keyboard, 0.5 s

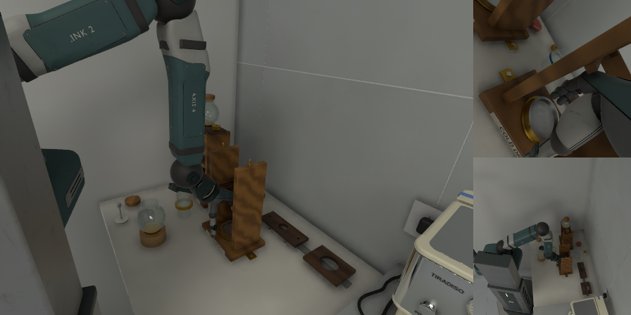R -10 488 608, 15 98 -11, 66 -2 75, 89, tips 15 -6 124, 21 99 126, 4 99 126. Base. Camera 540, 2 41 91, 100 -4 0

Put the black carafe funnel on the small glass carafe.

> a30 r10 s24 e1
